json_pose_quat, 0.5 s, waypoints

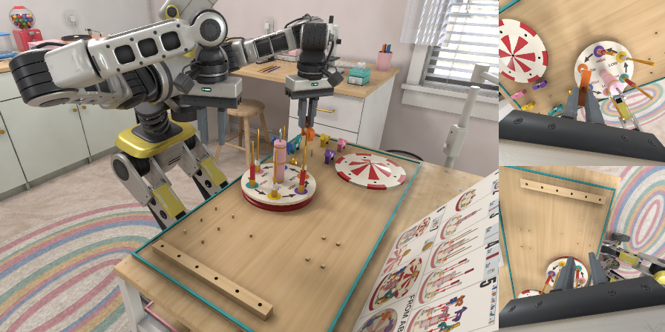R 385 -270 240, 0 0 -100, -93 -38 0, 26. L 459 12 196, 0 0 -100, -61 -79 0, 13. Base. Camera 793 -739 527, -49 72 -50, 83 56 0
{"right": {"position": [0.385, -0.270, 0.240], "rotation": [0.002, 0.830, -0.557, 0.000], "gripper": 0.026}, "left": {"position": [0.459, 0.012, 0.196], "rotation": [0.000, 0.946, -0.324, -0.002], "gripper": 0.013}, "base": [0.000, 0.000, 0.000]}

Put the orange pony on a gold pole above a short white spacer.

{"left": {"position": [0.460, 0.012, 0.164], "gripper": 0.008}}
